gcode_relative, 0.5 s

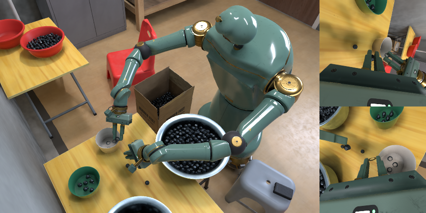R 789 -139 617, 44 43 -79, 62 -78 -8, 22. L 806 -29 627, 29 -65 -70, -7 -75 66, 9. Camera 1017 454 1580, -40 -50 -77, -79 61 2

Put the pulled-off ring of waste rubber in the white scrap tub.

T1 G91 G1 X21.0 Y-58.3 Z-42.1 A-8.8 B0.6 C-4.2 S13.9
T2 G91 G1 X0.0 Y0.0 Z0.0 A0.0 B0.0 C0.0 S0.1
